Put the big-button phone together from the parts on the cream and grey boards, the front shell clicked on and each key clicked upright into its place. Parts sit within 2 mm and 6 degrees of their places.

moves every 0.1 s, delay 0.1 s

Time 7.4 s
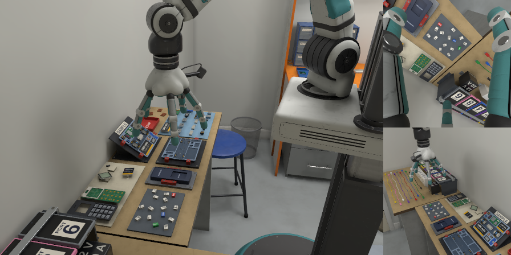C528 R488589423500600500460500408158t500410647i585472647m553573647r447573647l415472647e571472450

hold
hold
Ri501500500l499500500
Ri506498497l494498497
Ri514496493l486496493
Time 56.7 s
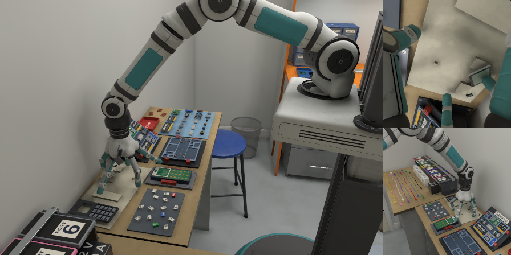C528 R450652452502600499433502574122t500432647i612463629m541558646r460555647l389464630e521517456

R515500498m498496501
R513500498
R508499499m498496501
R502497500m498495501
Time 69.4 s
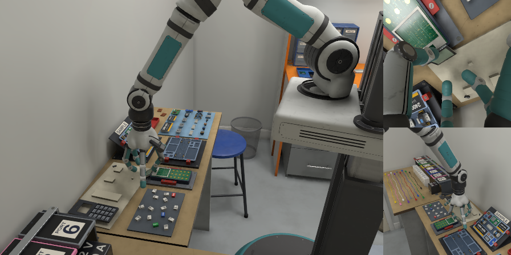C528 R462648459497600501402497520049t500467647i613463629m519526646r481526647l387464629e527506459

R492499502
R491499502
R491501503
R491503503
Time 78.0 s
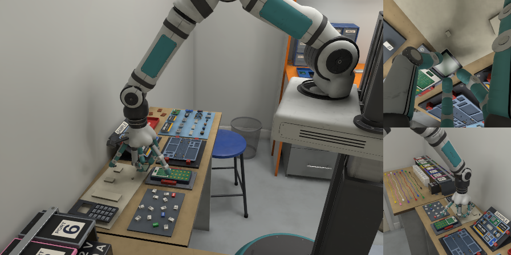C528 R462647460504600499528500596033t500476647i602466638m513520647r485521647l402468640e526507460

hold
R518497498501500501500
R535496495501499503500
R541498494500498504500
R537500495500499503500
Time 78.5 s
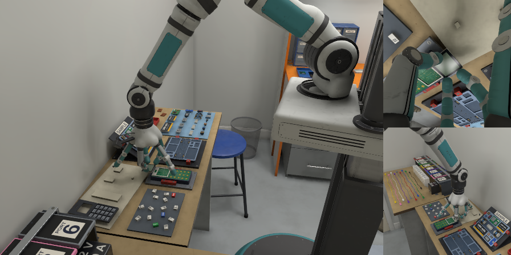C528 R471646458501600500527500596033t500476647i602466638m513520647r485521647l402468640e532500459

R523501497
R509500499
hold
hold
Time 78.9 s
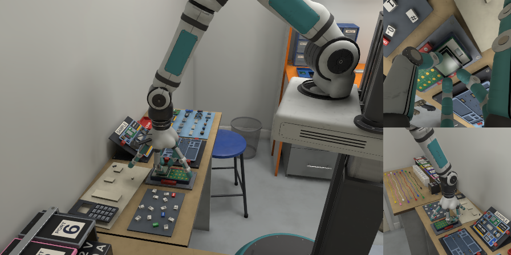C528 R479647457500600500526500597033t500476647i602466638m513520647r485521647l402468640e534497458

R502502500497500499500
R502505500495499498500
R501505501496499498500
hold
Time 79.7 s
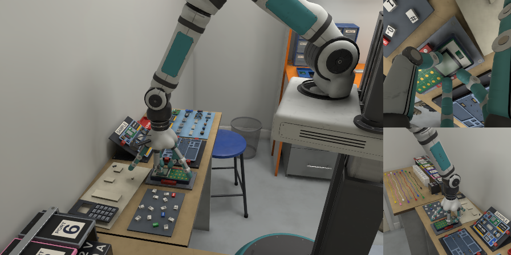C528 R479649457502600495525504597033t500476647i602466638m513520646r485521647l402468640e532500460

Rt500503498i504499497m501499500r501499499l497499498
Rt500498499m503503500r499502500l490497493
Rt500495499i510497491m505505500r497504500l489496492
Rt500494500i507498493l490497492
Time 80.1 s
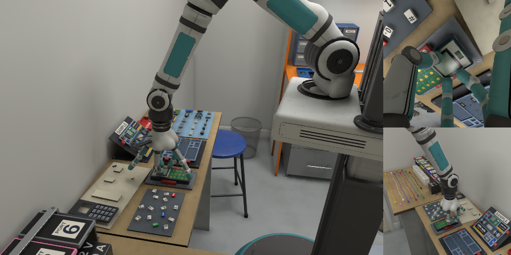C528 R479649457500600498525502597033t500475646i604466637m513520646r485521646l398467638e532499459

Ri507498494r497504501l493498494
Rr497503501
Ri506498494
Ri503499497r499501500
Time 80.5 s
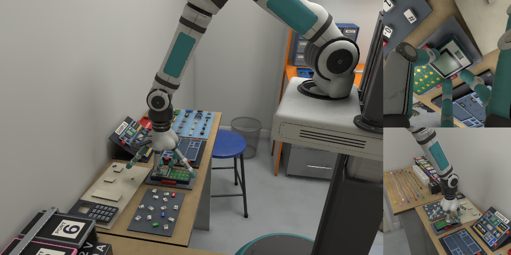C528 R479649457500600498525502597045t500469646i611464631m518524646r482525647l388464630e532499459

hold
Rt500501500i503499497r501499500
Rt500500501i503499497
Rt500492503i502499498m505507503r496506503
Rt500472506m516523506r484522505
Rt500456503m528538503r473538502
Rt500453496m529540497r471541497
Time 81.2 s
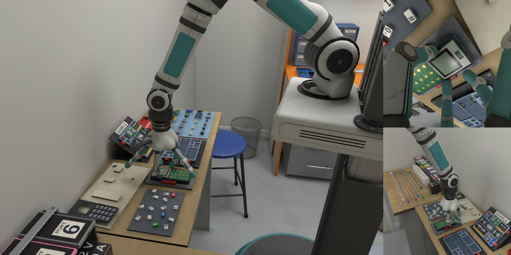C528 R479649457500600498525502597079t500451652i613463629m527538651r473537651l388464629e532499459

Rt500467494m520528494r479529494
hold
Rm504505498
hold
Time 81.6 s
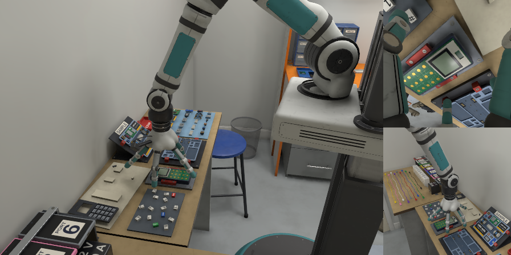C528 R479649457500600498525502597158t500411647i613463629m551571647r448571647l388464629e532499459

hold
R494492500500497500500t500505500m499499500r501498500
R484487500499492499500t500506500m497496500r503495500
R468490500498485497500t500505500r503495500
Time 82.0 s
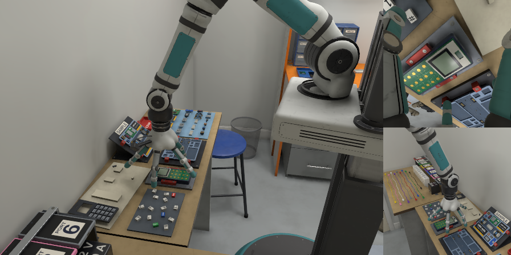C528 R478648457500600498524502597158t500411647i613463629m553573647r447572646l388464629e532499459

R456497501497480496500t500504500m498497500r503496500
R449499500496477496500t500503500m498497500r503497500
R450499500495476497500t500503500m498497500
R458498500496480498500t500499500m500500499r501499500
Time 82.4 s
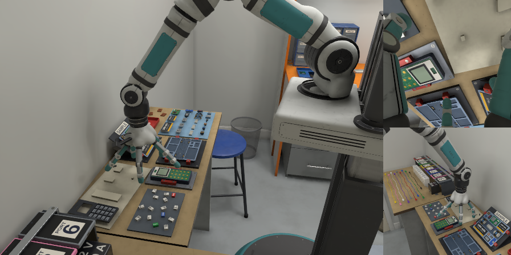C528 R458646457507600494492507599148t500418647i613463629m549567647r452566647l388464629e523512461

R469499500497485498500t500503501i498501502m498497501r503496501l503501503
R484499500498492499500t500499500i500501500m500499500r500499500l499500500
Rt500501500m499499500r500499500
R501498501t500504501i498500501m498497501r502498501l502501502
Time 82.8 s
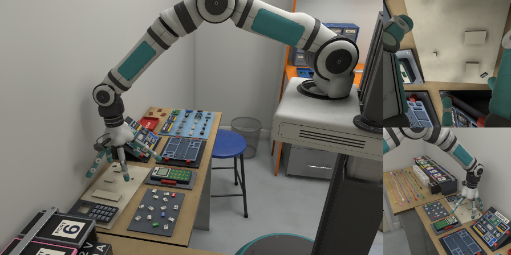C528 R447646457512599491474511596144t500419647i612464630m548565647r454564647l388464630e519520461

Rt500500499i501499499m500501500r499501500l500500499
R501500501t500500499m500500499
R501506500t500498499
R500511499l498499498
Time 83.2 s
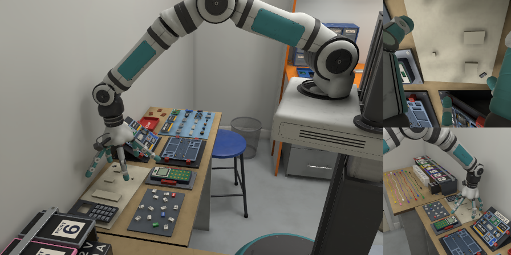C528 R447646458511599491474511596143t500420647i613463629m547565647r453564647l391465633e519520461

R500512499
R501508500500500501500
R502504500l496499496
hold
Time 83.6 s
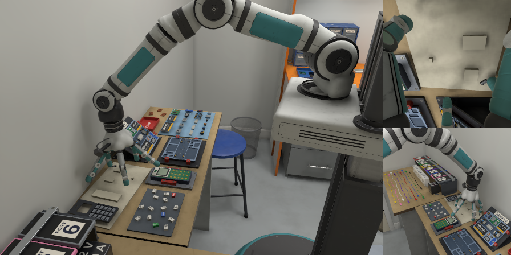C528 R447651457511599491474511596144t500419647i613463629m547565646r453564647l391465633e518523461

R502500501
R504499502
R506499503
R507498503
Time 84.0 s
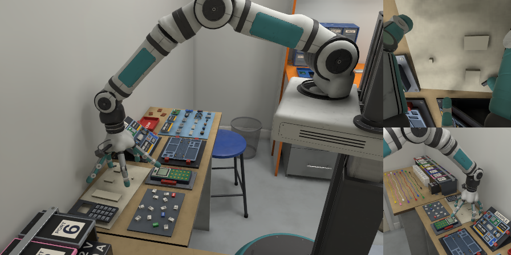C528 R447651457511599491474511596144t500419647i613463629m547565646r453564647l391465633e518523461

R507499503
R506499503
R506499503500501500500
R505498502500502500500
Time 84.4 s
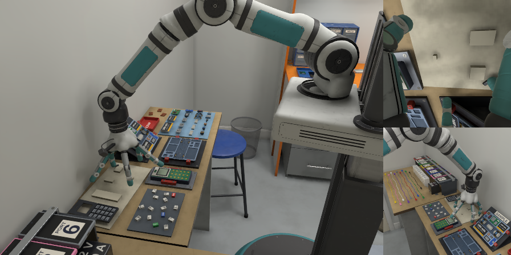C528 R449651458511599491474511596144t500419647i613463629m547565646r453564647l391465633e519521462

R503497501500501500500
R501496500
R500494501500501500500
R499492502500504500500
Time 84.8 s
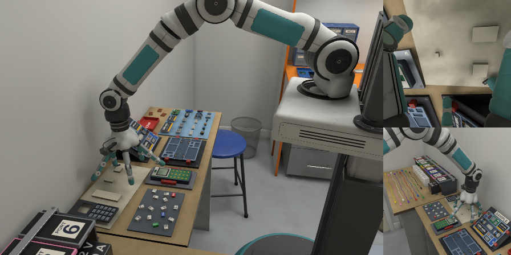C528 R450650459510599491476511596144t500419647i613463629m547565646r453564647l391465633e520519462

R500493503500507500500
R500496504500508500500
hold
hold
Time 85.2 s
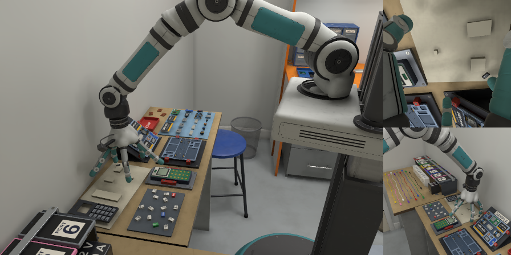C528 R450649460510599491484511598144t500419647i613463629m547565646r453564647l391465633e520519463

hold
R501502501500501500500
R502505502
R502506501
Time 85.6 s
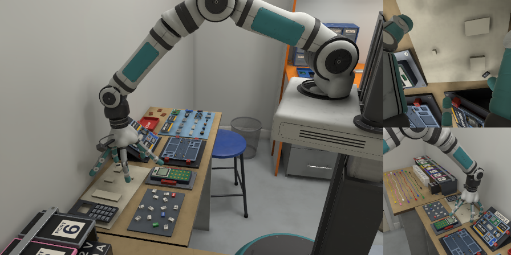C528 R450649460510599490486511598144t500419647i613463629m547565646r453564647l391465633e520519463

R501504500
R502502500
R503500500
R505499499499499501500
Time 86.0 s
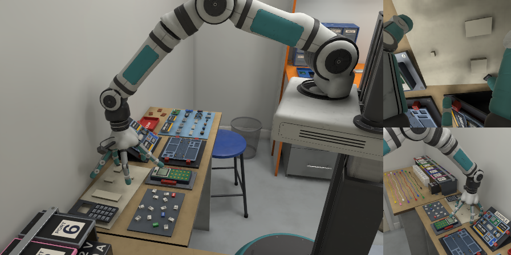C528 R450651460510599490486511598145t500419647i613463629m547565646r453564647l391465633e519520463

R508499498499497500500m500500501
R511499499500493500500
R513499500500489500500m499500501
R516499502500486500500
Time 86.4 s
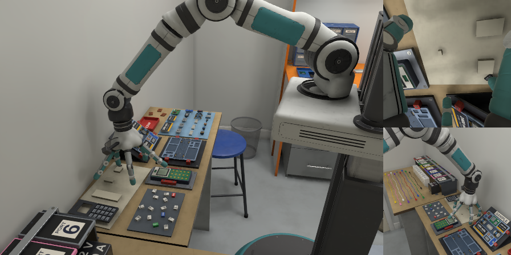C528 R453651459510599491479511597145t500419647i613463629m548566647r453564647l391465633e520518463

R517499503500484500500
R517499504500484500500m499499500
R516499504500486500500
R516499501500490499500m499498500
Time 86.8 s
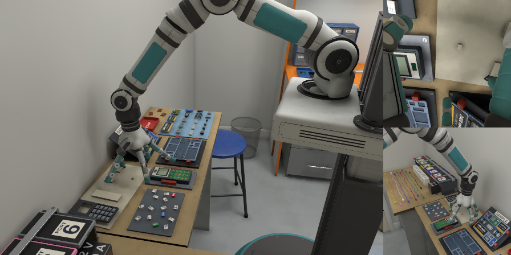C528 R460651461512599494457511590145t500419647i613463629m548566647r453564647l391465633e522515462

R516499497500494499500
R517499493
R517499491
R516499491
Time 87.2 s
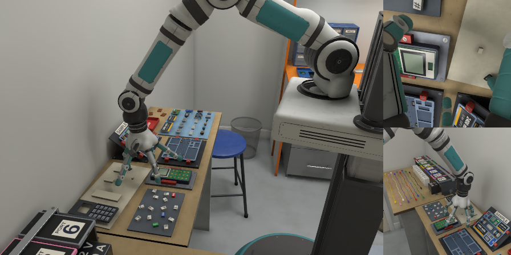C528 R466651459513599495450511586145t500419647i613463629m547565646r453564647l391465633e524511461

R514499492
R510499495
R505499498
R502498501
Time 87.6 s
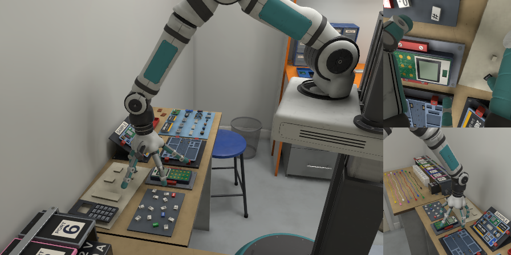C528 R471651456513599495450511586145t500419647i613463629m547565646r453564647l391465633e526508459

R499496501
R499490501
R500484501
R501487501m501500500
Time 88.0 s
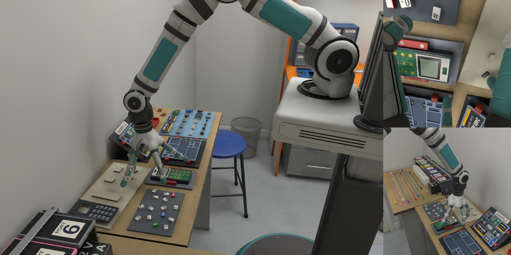C528 R471648456513599495450511586144t500419647i613463629m547565647r453564647l391465633e527506459

hold
hold
hold
R501494500t500502500m499499500r501500500
